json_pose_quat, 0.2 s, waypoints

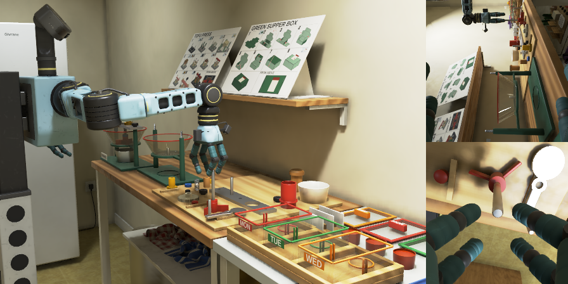R 340 -567 146, -1 0 -100, 17 -99 0, 26, tips 18 -21 131, 19 21 131, -19 21 131, -19 -21 131. L 163 235 155, 21 -98 3, 3 -3 -100, 112, tips 19 66 131, 19 -66 131, -19 -66 131, -19 66 131. Base. Camera -420 -1678 448, 57 81 -16, 82 -57 -1
{"right": {"position": [0.340, -0.567, 0.146], "rotation": [0.002, 0.996, 0.086, -0.004], "gripper": 0.026, "thumb": [0.018, -0.021, 0.131], "index": [0.019, 0.021, 0.131], "middle": [-0.019, 0.021, 0.131], "ring": [-0.019, -0.021, 0.131]}, "left": {"position": [0.163, 0.235, 0.155], "rotation": [0.085, -0.065, 0.692, -0.713], "gripper": 0.112, "thumb": [0.019, 0.066, 0.131], "index": [0.019, -0.066, 0.131], "middle": [-0.019, -0.066, 0.131], "ring": [-0.019, 0.066, 0.131]}, "base": [0.000, 0.000, 0.000]}

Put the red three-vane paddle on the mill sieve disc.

{"right": {"position": [0.339, -0.567, 0.134], "rotation": [0.002, 0.996, 0.086, -0.003], "middle": [-0.019, 0.020, 0.131]}, "left": {"position": [0.164, 0.235, 0.155]}}
